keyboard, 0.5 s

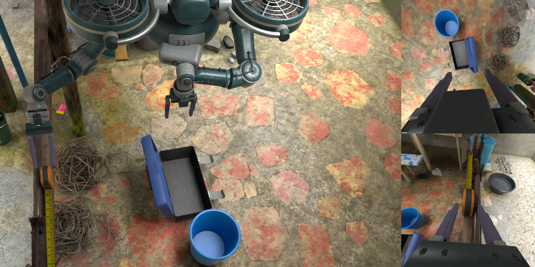R -342 1246 636, 17 62 -77, -97 0 -22, 46. L 94 1249 878, 0 100 0, -98 0 -20, 80. Camera 2140, 12 84 54, 99 -14 0

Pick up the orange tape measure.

R> d7 f9 s31 k11 l3
